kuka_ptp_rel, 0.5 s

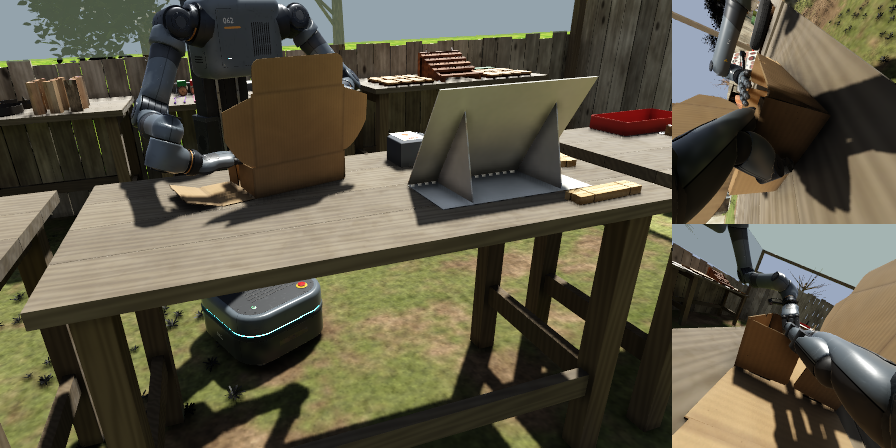R joints 8 29 11 83 94 -102 -74, 450 -286 871, -14 49 -86, 22 86 46, 27, tips 58 103 74, 33 141 99, 6 153 102, -22 145 94. L joints 20 36 -48 112 49 -47 -55, 504 -6 877, 48 -14 -87, 16 98 -7, 13, tips 16 -38 123, 25 -68 123, 6 -67 124, -14 -66 121. Torso joints 731. Base. Camera 1544 -858 1249, -70 59 -39, 66 75 -4

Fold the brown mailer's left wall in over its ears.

R: GRIP(27.1)
R: SET_thumb({thumb_x 0.2, thumb_y 0.2, thumb_z 0.7})
R: SET_ring({ring_x 0.2, ring_y -1.1, ring_z 2.7})
L: PTP_REL {A1 0.05, A2 0.12, A3 0.10, A4 0.24, A5 0.05, A6 -0.17, A7 0.13}
L: GRIP(0.0)
L: SET_thumb({thumb_x -1.0, thumb_y 3.5, thumb_z 1.3})
